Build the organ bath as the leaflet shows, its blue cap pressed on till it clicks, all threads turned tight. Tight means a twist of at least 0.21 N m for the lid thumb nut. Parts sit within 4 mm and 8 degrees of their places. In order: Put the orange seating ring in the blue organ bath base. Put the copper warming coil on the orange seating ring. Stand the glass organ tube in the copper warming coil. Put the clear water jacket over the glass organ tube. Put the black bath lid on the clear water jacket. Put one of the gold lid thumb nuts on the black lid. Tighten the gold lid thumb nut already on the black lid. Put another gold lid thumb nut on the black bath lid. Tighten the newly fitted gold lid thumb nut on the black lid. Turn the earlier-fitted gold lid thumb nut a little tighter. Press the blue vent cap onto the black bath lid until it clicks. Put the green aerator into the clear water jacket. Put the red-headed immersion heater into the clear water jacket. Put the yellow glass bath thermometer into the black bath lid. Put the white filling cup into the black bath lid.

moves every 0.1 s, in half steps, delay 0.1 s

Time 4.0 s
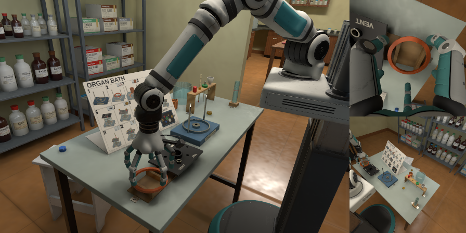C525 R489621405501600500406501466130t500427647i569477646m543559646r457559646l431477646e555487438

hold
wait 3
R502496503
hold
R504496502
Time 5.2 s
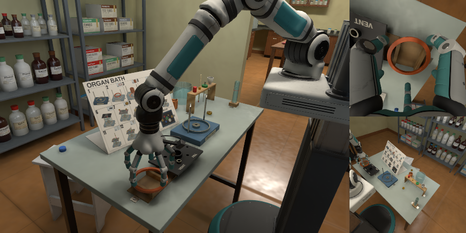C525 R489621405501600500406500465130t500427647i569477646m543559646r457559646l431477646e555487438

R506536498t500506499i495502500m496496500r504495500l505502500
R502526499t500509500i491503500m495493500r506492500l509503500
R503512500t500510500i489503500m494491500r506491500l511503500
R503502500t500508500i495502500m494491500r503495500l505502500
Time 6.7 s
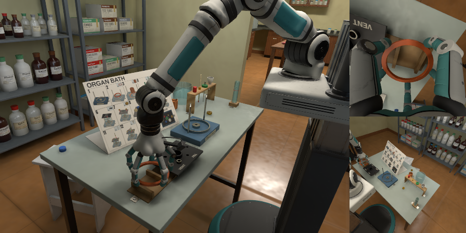C525 R491618407500600500406500465115t500433647i563479646m538552647r462552646l437479646e558481440

R549428568500496500500
R556436575500494500500
R558440579502492499500
R560442580502492499500
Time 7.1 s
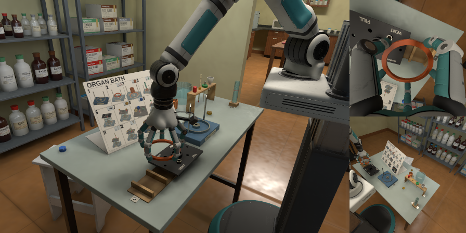C525 R501603421500600499407499463115t500433647i563479646m538552647r462552646l437479646e568464450

R558442581502492499500
R555442581502490499500
R552442583502490499500
R549442586502492499500
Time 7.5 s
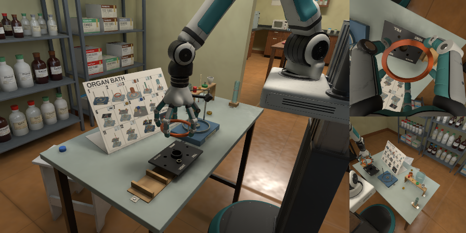C525 R513591438500600500410500456115t500433647i563479646m538552647r462552646l437479646e582452460

R547442587502492499500
R544442589502492499500
R541442591500490500500
R536442592500490500500
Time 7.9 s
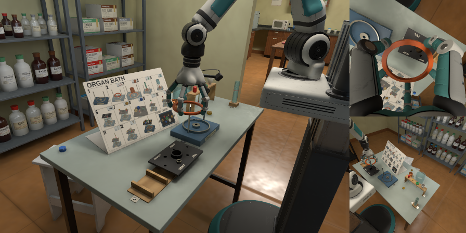C525 R523579457500600500413500451115t500433647i563479646m538552647r462552646l437479646e597444469

R534442593502492499500
R531444596502492499500
R528450598502490499500
R527466604502490499500
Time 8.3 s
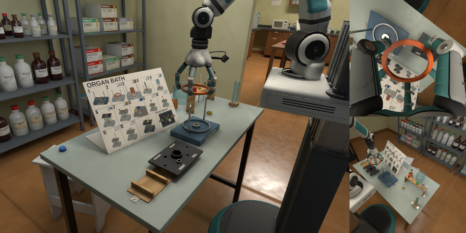C525 R529567476499600499416499445115t500433647i563479646m538552647r462552646l437479646e610440474

R527488604502492499500
R523530591502492499500
R519568572502492499500
R512596548502492499500
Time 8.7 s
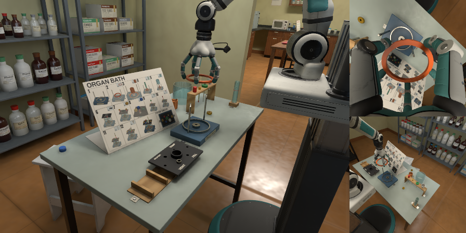C525 R535571498500600499421499439115t500433647i563479646m538552647r462552646l437479646e608441477

R506606525503494500500
R503604510i486507500
R501596504
R501592502
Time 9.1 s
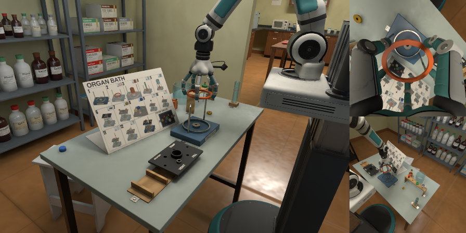C525 R536591501500600500422500437115t500433647i563479646m538552647r462552646l437479646e591447484

R503592500
R503590500
R503586500
R504572502
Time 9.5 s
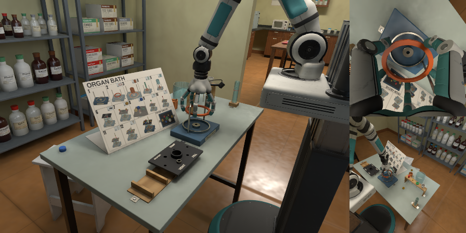C525 R536611501500600500422500437115t500433647i563479646m538553647r461552646l437479646e575457489

R504552502
R503526500
R503508500
hold
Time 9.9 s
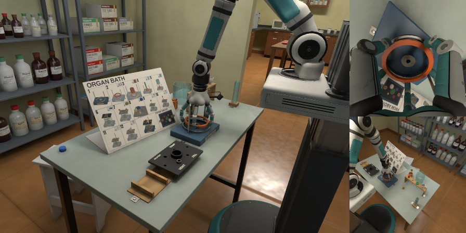C525 R536620501500600500422500437115t500433647i563479646m538553647r461552646l437479646e569462491

hold
R502500499
R500504497
R500506497
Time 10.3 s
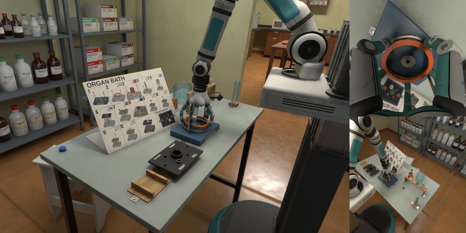C525 R536621501500600500422500437115t500433647i563479646m538553647r461552646l437479646e569463490

R502508499
R503510500
R503510500
R501506502
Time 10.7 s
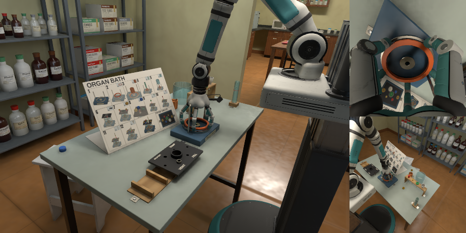C525 R536623501500600500422500437115t500433647i563479646m538553647r461552646l437479646e567464491

Ri486505500m493489500l514506500
R503498500
hold
hold
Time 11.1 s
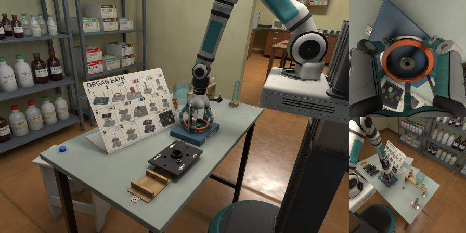C525 R536623501500600500422500437115t500433647i563479646m539552647r462552646l437479646e567464491

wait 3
Rt500503500i493503500m496495500r504494500l507503500
Rt500499500i500500501m500500501r500500501l500500501
Ri501500500m500501500r500501500l499500500
Rt500499500m500501500r500501500
Rt500499500i501500500m500501500r500501500l499500500
Rt500499500m501501500r499501500
Rt500495500i505499500m503504500r497504500l495498500
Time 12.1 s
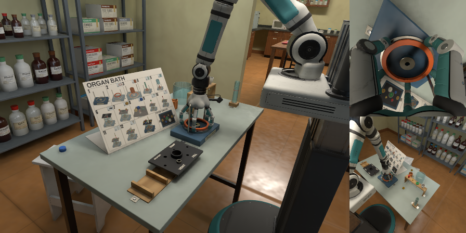C525 R536623500500600500422500437120t500431647i565478647m540554647r461554647l435479647e567464491

Rt500496500i504499500m504505500r496505500
Rt500498500m503504500r497504500l497499500
Ri501500500m501501500r499501500
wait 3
R501478502
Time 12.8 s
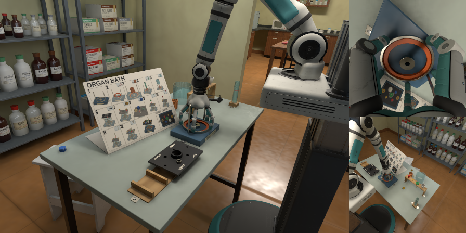C525 R536623501500600500422500437128t500428647i569478647m543558647r457558647l431478647e567464491

R501454502
R504428502
R506410501
R503396500
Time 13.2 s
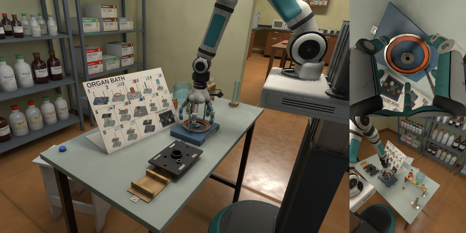C525 R536612501500600500422500437128t500428647i569478647m543558647r457558647l431478647e578455487

R503392500
R501390502
R501390504499502498500t500502500i499501500m499500500r501499500l501501500
R499390513499510498500t500506500i495502500m497497500r503496500l505502500
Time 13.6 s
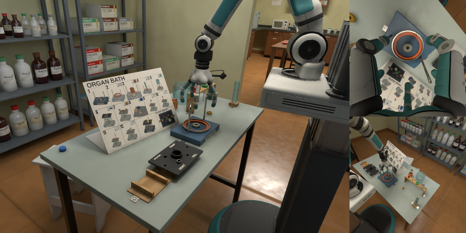C525 R536589501499600500422500437128t500428647i569478647m543558647r457558647l431478647e597444481

R499394526500518500500t500509500i492503500m495494500r505494500l508503500
R494406551500528500500t500511500i490503500m494491500r506492500l510503500
R493424573499538498500i489503500m494491500r507491500l511503500
R488454594499544498500t500505500i489503500m494491500r507490500l511503500
